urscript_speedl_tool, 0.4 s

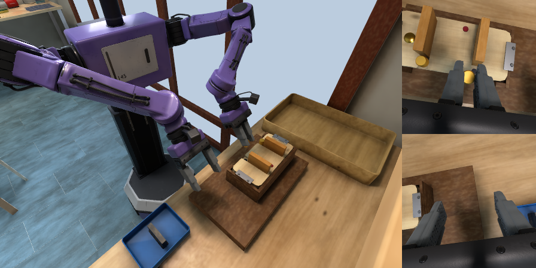R -3 472 318, 45 78 -44, -70 0 -72, 71. L 140 508 486, 43 80 -41, -70 0 -72, 19. Camera 1505, -2 70 72, 100 3 0

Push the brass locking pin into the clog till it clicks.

speedl(in_tool([0.000, 0.002, 0.000, 0.00, 0.00, 0.00]), a=5) # right
rq_move(63) # right
speedl(in_tool([0.003, 0.007, 0.037, 0.00, 0.00, 0.00]), a=5) # left
rq_move(255) # left
